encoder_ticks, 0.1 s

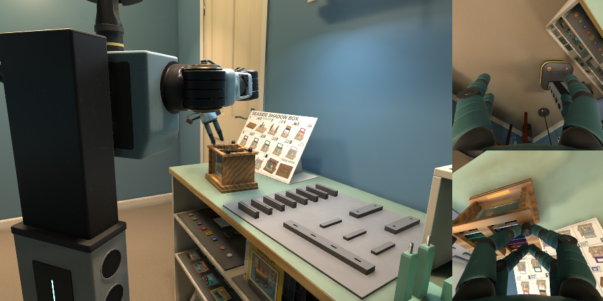R joints 93 8 -94 67 75 -99 31, 565 -72 991, 16 -33 -93, 89 46 -1, 9, tips 18 -15 130, 19 11 130, -19 7 131, -19 -4 131. L joints -2 103 22 106 109 -104 111, 385 422 1132, 0 0 -100, 0 -100 0, 112, tips 19 66 131, 19 -66 131, -19 -66 131, -19 66 131. Torso joints 711. Base. Camera -537 -507 1203, 92 33 -21, 34 -94 2
3101,2140,976,2813,2905,922,2399,9,18,-15,130,19,11,130,-19,7,131,-19,-4,131,2021,3223,2294,3253,3283,863,3311,112,19,66,131,19,-66,131,-19,-66,131,-19,66,131,711,0,0,2048

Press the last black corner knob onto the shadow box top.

3097,2139,974,2811,2903,926,2399,0,18,-5,126,19,-5,123,-19,-10,122,-19,13,122,2021,3223,2294,3253,3283,863,3311,112,19,66,131,19,-66,131,-19,-66,131,-19,66,131,711,0,0,2048
